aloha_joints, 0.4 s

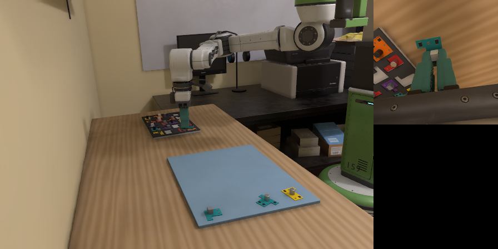R joints 67 86 -95 118 84 -87 81, 792 -135 69, 0 0 -100, 50 87 0, 11. Torso joints 392. Base. Camera 1226 793 404, -41 -86 -32, -89 45 -6
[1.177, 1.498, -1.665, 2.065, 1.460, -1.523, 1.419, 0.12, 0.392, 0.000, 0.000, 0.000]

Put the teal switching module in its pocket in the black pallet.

[1.315, 1.475, -1.652, 2.008, 1.448, -1.535, 1.827, 0.07, 0.393, 0.000, 0.000, 0.000]
